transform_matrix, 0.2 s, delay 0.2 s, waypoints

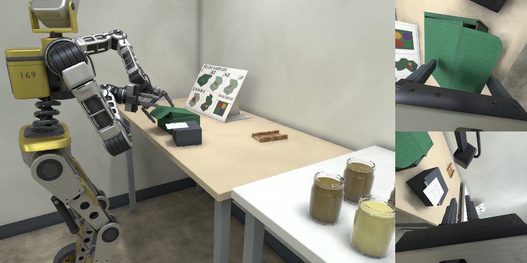R 372 -94 983, 88 -45 -18, 16 -7 98, 20. L 461 61 887, 55 0 -83, -83 0 -55, 110. Base. Camera -40 -1206 1250, 46 83 -32, 88 -48 0
right matrix: 0.455 0.162 0.876 0.372 0.890 -0.073 -0.449 -0.094 -0.009 0.984 -0.177 0.983; gripper: 0.020
left matrix: 0.004 -0.833 0.553 0.461 -1.000 -0.004 0.002 0.061 0.001 -0.553 -0.833 0.887; gripper: 0.110
base: 0.000 0.000 0.000

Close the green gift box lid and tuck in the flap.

right matrix: 0.451 0.164 0.877 0.372 0.892 -0.085 -0.443 -0.095 0.002 0.983 -0.185 0.983
left matrix: 0.004 -0.875 0.483 0.478 -1.000 -0.004 0.000 0.061 0.002 -0.483 -0.875 0.910
